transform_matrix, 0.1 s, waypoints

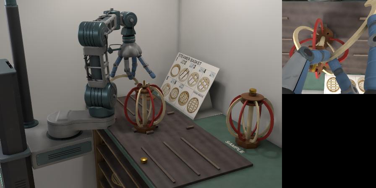R 414 40 284, 3 -4 -100, 77 64 -1, 1, tips 0 -10 157, 99 0 155, 0 11 157, -108 0 151. Base. Camera -287 -1317 753, 45 82 -35, 87 -49 -2
matrix: -0.640 0.768 0.029 0.414 0.767 0.641 -0.043 0.040 -0.051 -0.005 -0.999 0.284; gripper: 0.001; thumb: 0.000 -0.010 0.157; index: 0.099 0.000 0.155; middle: 0.000 0.011 0.157; ring: -0.108 0.000 0.151
base: 0.000 0.000 0.000

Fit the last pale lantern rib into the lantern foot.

matrix: -0.651 0.759 0.029 0.416 0.758 0.651 -0.038 0.035 -0.047 -0.003 -0.999 0.275; gripper: 0.000; thumb: 0.000 -0.004 0.154; index: 0.099 0.000 0.156; middle: 0.000 0.002 0.152; ring: -0.108 0.000 0.150
base: 0.000 0.000 0.001
